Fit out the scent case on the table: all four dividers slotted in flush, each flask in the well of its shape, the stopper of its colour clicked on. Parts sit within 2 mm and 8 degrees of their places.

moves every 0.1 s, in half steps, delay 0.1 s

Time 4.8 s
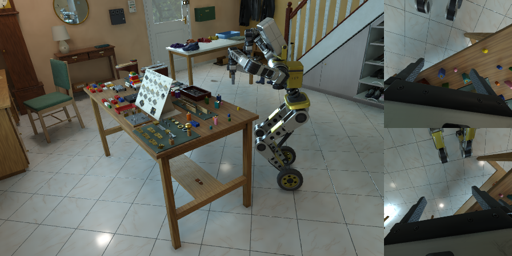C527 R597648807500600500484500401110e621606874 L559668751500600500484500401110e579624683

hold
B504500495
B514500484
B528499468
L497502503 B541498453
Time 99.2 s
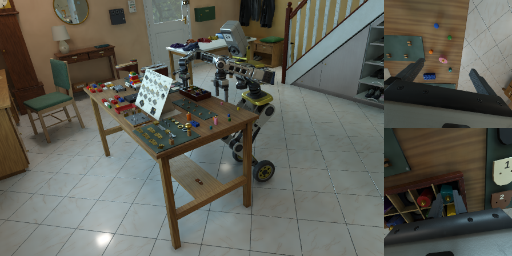C527 R466694814500600500445500584025e495640880 L529665661500600500538500407110e596636665

R500478500e502484496
R500488500
hold
R500498500502500499500
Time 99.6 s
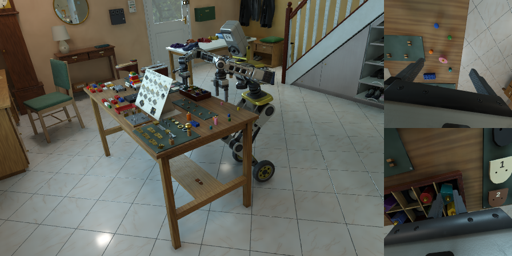C527 R466691814500600500445500584025e495637880 L529665661500600500538500407110e596636665

hold
R500500500
hold
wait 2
R500508500
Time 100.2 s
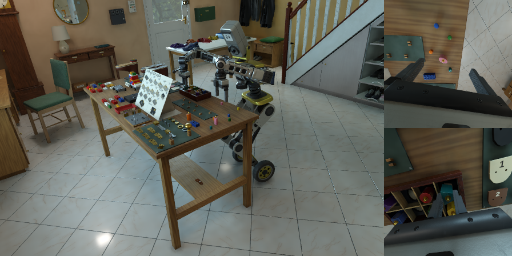C527 R466691814501600501445500584025e495637880 L529665661500600500538500407110e596636665

R501516502500502500500
R501518502
R501514502
hold
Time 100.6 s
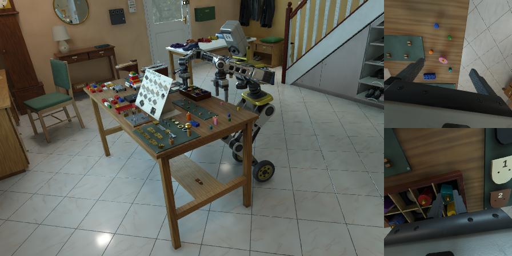C527 R466694814501600501446500584025e495638880 L529665661500600500538500407110e596636665

hold
hold
R501506502
R501512502
hold
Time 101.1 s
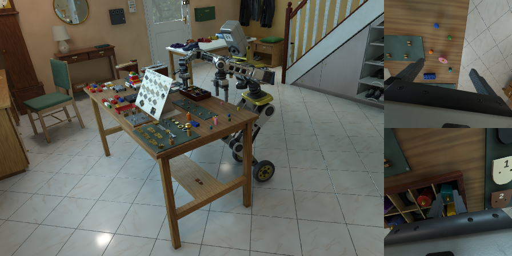C527 R466694814501600500446500584025e495639880 L529665661500600500538500407110e596636665

hold
hold
R501496502
R501484502
R501476502
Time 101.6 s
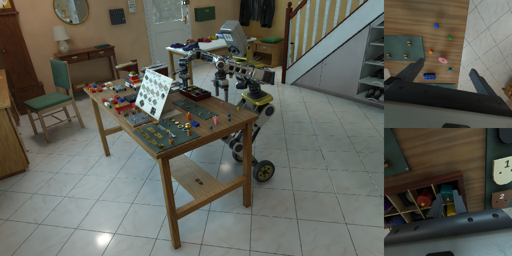C527 R466694814501600500446500584025e495639880 L529665661500600500538500407110e596636665

R501476502
hold
hold
hold
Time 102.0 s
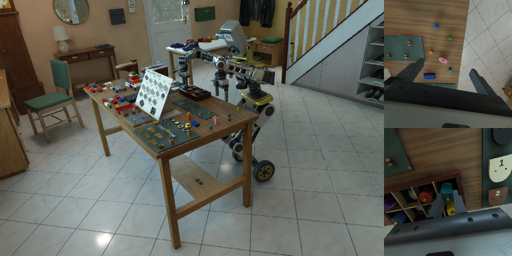C527 R466691814501600501446500584025e495638880 L529665661500600500538500407110e596636665

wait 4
R502506499
R502514499
R502518499
R500514500500498500500
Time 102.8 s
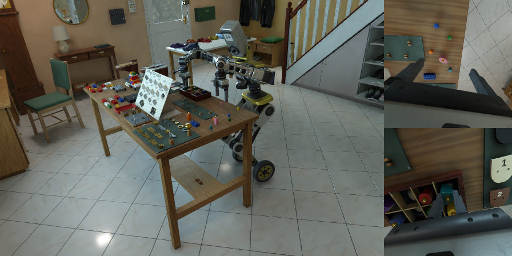C527 R466692814501600501446500584025e495638880 L529665661500600500538500407110e596636665

R500510500
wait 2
R500502500
R500494500
R499488498
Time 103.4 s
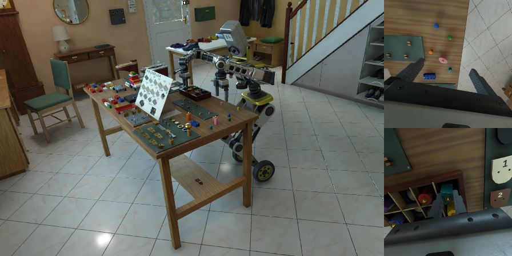C527 R466693814501600501445500584025e495638880 L529665661500600500538500407110e596636665

R497484500
R500488500
R500496500
hold
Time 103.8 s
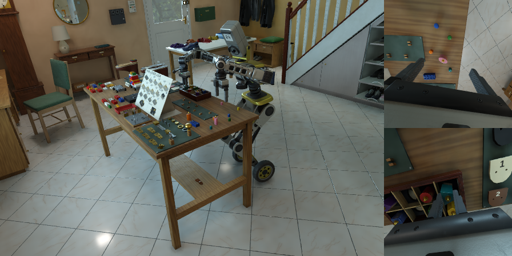C527 R466691814501600501445500584025e495638880 L529665661500600500538500407110e596636665

hold
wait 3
R500508500
R500516500502502499500
R498518501
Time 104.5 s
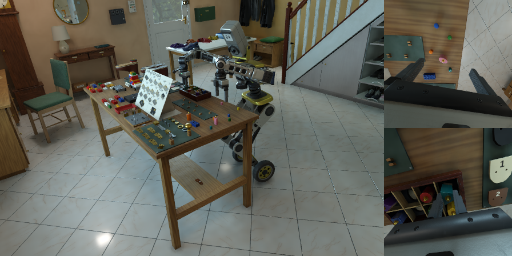C527 R466691814501600501445500584025e495638880 L529665661500600500538500407110e596636665

R497514500
R500508500
hold
hold
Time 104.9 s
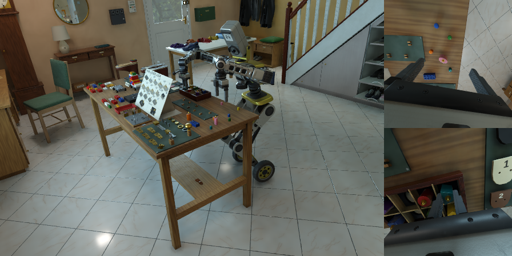C527 R466694814502600501446500584025e494639879 L529665661500600500538500407110e596636665

hold
R500506500
R500510500
R500508500
hold
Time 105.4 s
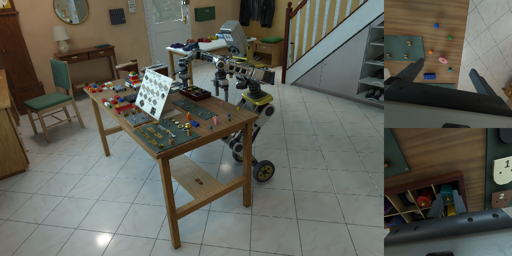C527 R466695814501600501446500584025e494639879 L529665661500600500538500407110e596636665

hold
R500496500
R501484502
R501476502
R501478502
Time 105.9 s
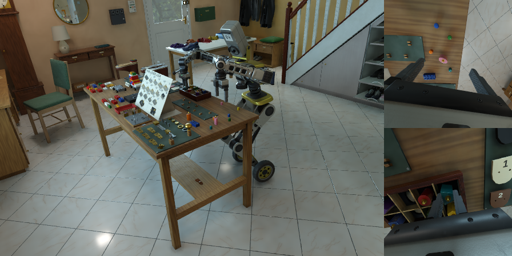C527 R466694814501600501446500584025e494639879 L529665661500600500538500407110e596636665

R500488500
hold
hold
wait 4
R500508500
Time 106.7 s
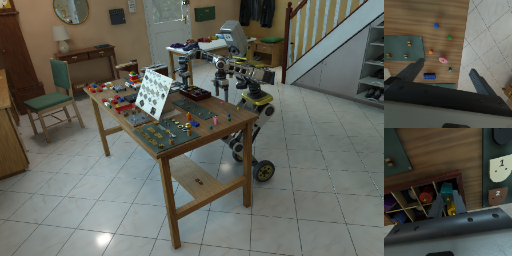C527 R466691814501600501446500584025e494638879 L529665661500600500538500407110e596636665

R498514501
R498516501e501500502
R500514500e501498502
R500510500
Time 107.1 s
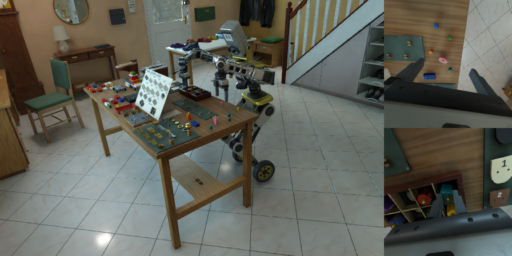C527 R466693814502600501446500584025e494638879 L529665661500600500538500407110e596636665

hold
hold
R502502499
R502494499
R502486499
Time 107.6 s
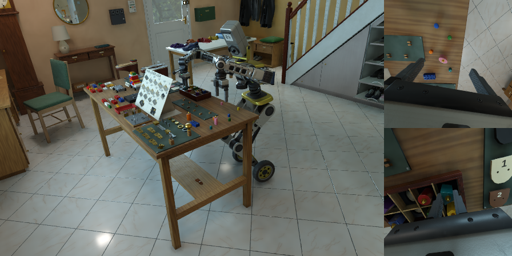C527 R466693814502600502446499584025e494638879 L529665661500600500538500407110e596636665

R502484499
R500490500
hold
hold
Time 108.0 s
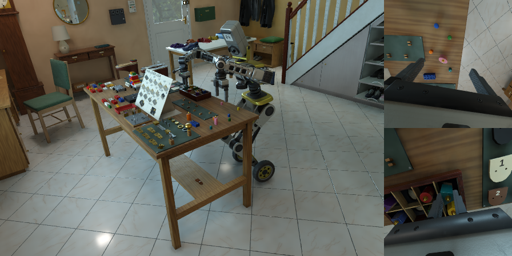C527 R466691814501600501446500584025e495637879 L529665661500600500538500407110e596636665

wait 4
R500508497498498501500
R500516497
R502518499
R502514499
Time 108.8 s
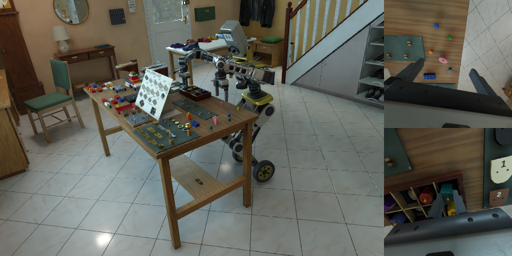C527 R466692814501600501445500584025e495638880 L529665661500600500538500407110e596636665

R502510499
hold
hold
hold
